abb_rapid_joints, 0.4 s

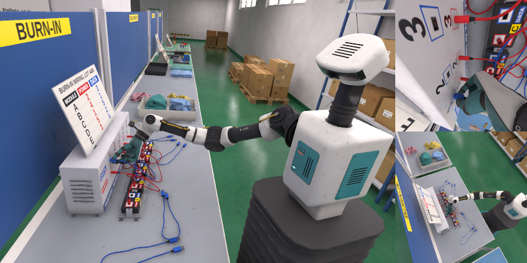R joints 36 44 64 78 -73 125, 613 -475 1025, 82 58 0, 0 0 -100, 0, tips 13 38 123, 16 58 126, 7 45 63, -11 43 56, -22 42 51. Torso joints 402. Base. Camera 582 451 1619, -31 -84 -44, -95 31 8
MoveAbsJ [35.6,44.3,64.1,78.5,-72.7,125.3], vmax, fine, tool0;
g_MoveTo 0.0;
Set_thumb [12.5,38.2,123.3];
Set_index [15.7,58.2,125.6];
Set_middle [6.5,45.2,62.6];
Set_ring [-10.6,42.7,56.0];
Set_little [-22.0,41.8,51.2];
Set_torso [401.5];
Set_base [0.0,0.0,0.0];

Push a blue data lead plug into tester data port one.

MoveAbsJ [33.3,45.4,66.9,79.7,-71.2,126.5], vmax, fine, tool0;
Set_thumb [19.2,67.1,109.1];
Set_index [22.7,26.2,108.5];
Set_middle [6.5,45.1,62.4];
Set_ring [-10.8,42.9,55.6];
Set_little [-21.2,40.9,51.8];
Set_base [0.1,0.0,0.0];
